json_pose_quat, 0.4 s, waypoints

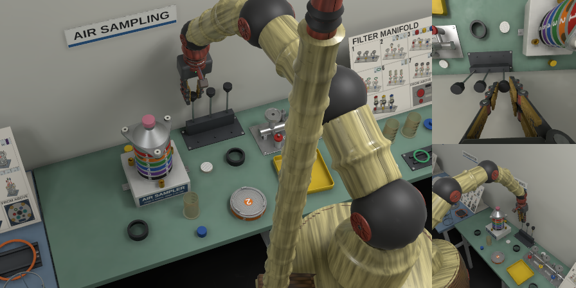R 729 364 188, 16 6 -98, -34 94 0, 26. Base. Camera -508 321 1500, 62 -1 -78, -2 -100 1
{"arm": {"position": [0.729, 0.364, 0.188], "rotation": [0.086, -0.170, 0.982, 0.016], "gripper": 0.026}, "base": [0.000, 0.000, 0.000]}

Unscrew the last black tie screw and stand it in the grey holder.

{"arm": {"rotation": [0.087, -0.167, 0.982, 0.017], "gripper": 0.039}}
